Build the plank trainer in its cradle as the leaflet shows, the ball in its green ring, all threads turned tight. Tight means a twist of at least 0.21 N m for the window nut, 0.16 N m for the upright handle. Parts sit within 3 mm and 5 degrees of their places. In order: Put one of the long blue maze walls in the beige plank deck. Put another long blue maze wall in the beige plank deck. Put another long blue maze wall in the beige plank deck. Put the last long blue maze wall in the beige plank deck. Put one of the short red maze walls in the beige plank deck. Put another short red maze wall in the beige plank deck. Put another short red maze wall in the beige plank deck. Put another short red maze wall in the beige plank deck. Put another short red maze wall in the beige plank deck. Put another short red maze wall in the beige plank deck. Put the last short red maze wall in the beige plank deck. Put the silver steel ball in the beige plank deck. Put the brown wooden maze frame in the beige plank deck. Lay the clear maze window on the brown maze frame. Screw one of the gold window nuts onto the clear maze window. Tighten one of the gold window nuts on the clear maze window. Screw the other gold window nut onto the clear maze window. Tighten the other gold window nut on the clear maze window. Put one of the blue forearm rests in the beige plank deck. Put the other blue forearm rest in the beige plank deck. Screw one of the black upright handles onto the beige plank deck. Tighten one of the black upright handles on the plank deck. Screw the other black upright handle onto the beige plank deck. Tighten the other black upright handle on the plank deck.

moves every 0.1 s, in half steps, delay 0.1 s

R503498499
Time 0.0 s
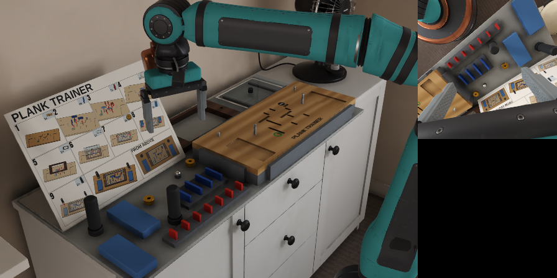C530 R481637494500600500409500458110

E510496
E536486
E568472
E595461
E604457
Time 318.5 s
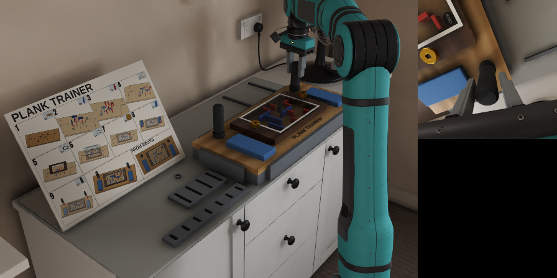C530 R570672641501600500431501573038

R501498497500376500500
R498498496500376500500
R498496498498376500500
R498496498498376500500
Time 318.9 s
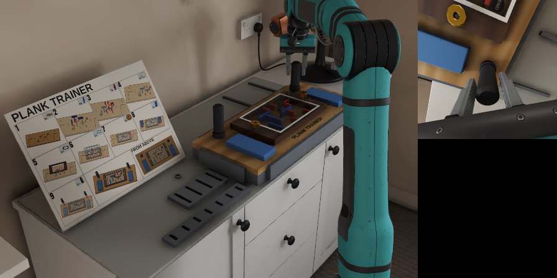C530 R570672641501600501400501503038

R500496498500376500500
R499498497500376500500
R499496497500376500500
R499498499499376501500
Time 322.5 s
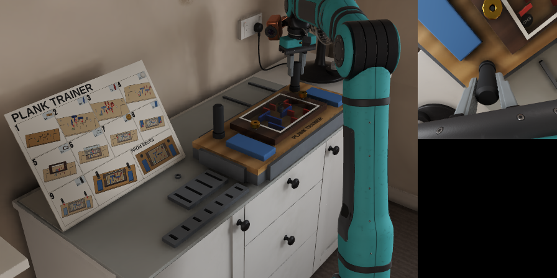C530 R570672641500600500404500472029

R498498498500618500500
R498498498500620500500
R500498498500616500500
R499498498500602500500
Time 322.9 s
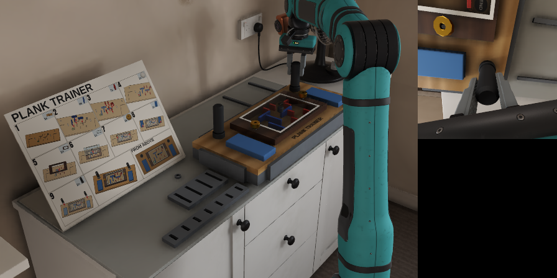C530 R570672641500600500411500545029

R499498498500582500500
R499498498500570500500
R499498499500566500500
R500498497500566500500
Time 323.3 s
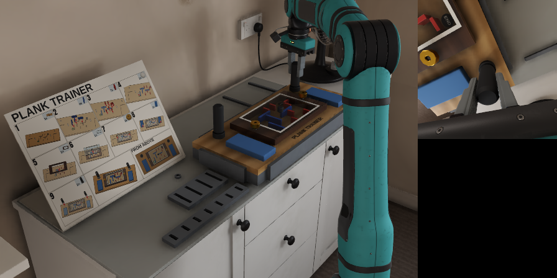C530 R570672641500600500446500584029

R499498497500566500500
R499498497500566500500
R499498497500564500500
R498496498500480500500
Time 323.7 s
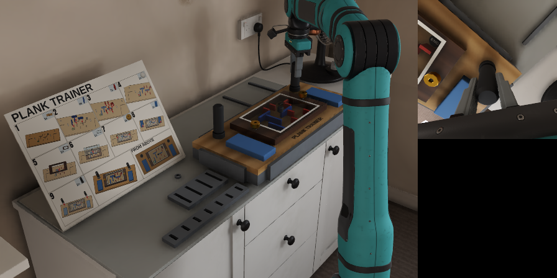C530 R570672641500600500483500599029

hold
hold
hold
hold
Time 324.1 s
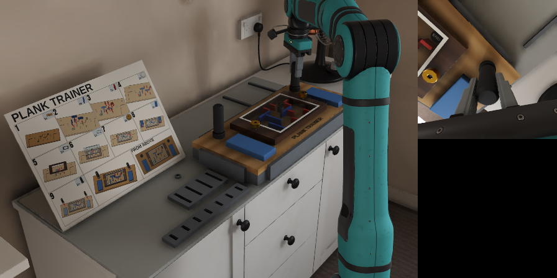C530 R570672641500600500471500596029

R499496497500508500500
R499496497500518500500
R499496498500518500500
R501496498500512500500
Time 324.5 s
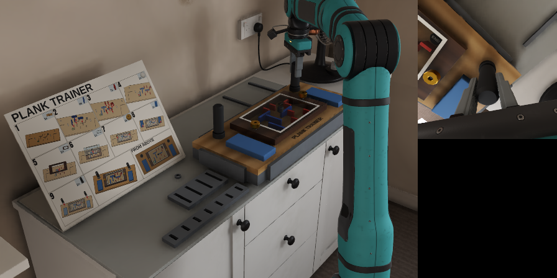C530 R570672641500600500476500597029

hold
hold
R498496498500502500510
R498496498500502500509
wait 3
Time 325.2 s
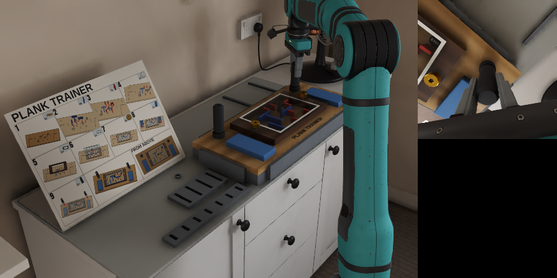C530 R570672641500600500479500598029

hold
R500494498
R500472498
R498444498
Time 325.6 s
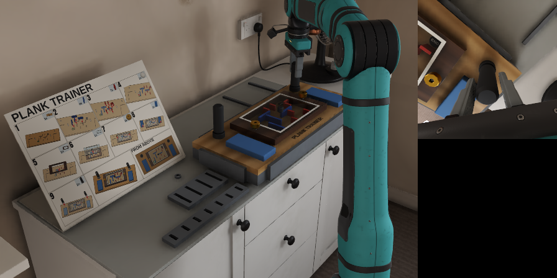C530 R570671641500600500479500598038

R499410496
R498390491500500500540
R491386476500504500540
R479396453500510500530
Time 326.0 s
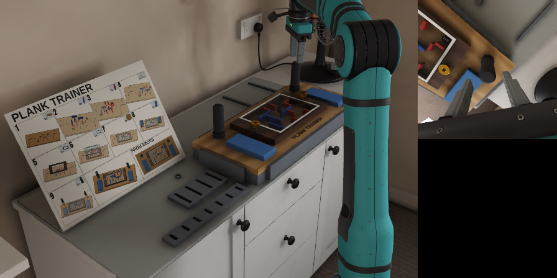C530 R570656641500600500480500598061

R467422422500518500500
R459444401500522500500
R455464388500526500500
R453470386500526500500
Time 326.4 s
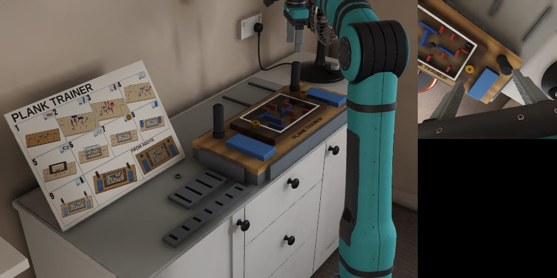C530 R564642627500600501490499600080

R451474386500526500500
R450472384500526500500
R452472384498526500500
R454472385498526500500
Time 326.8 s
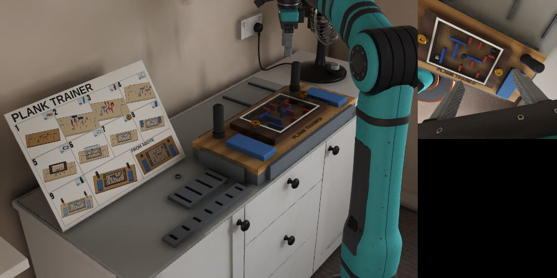C530 R556638606500600501507499600080

R456476395498524500500
R462478408500520500500
R475484435500514502500
R485490462498508502500
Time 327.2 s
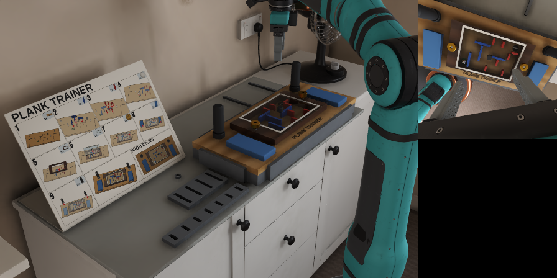C530 R548634588501600501522499598080

hold
R497498495
R499496496500500500500
R501496496
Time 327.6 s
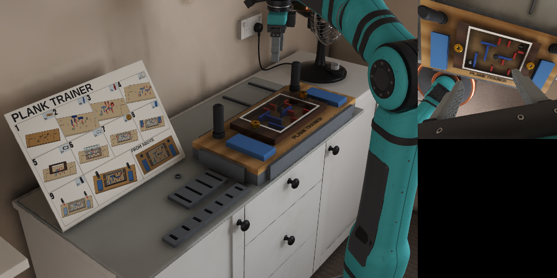C530 R547633585500600500524500597080

hold
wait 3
R502498500
hold
hold
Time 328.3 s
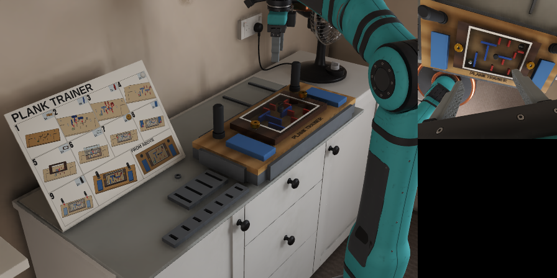C530 R547633585500600500524500597080

R501498498
hold
hold
hold
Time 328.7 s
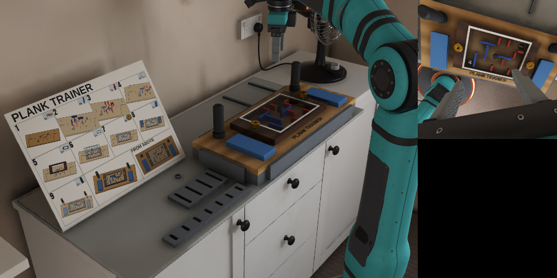C530 R547633585500600500524500597080

hold
hold
hold
hold
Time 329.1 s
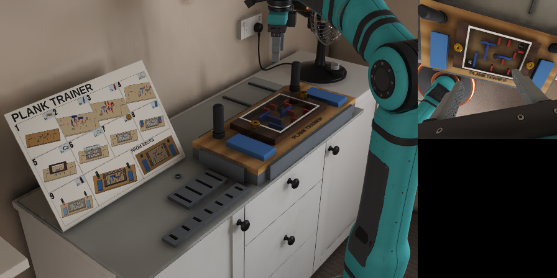C530 R547633585500600500524500597080

done
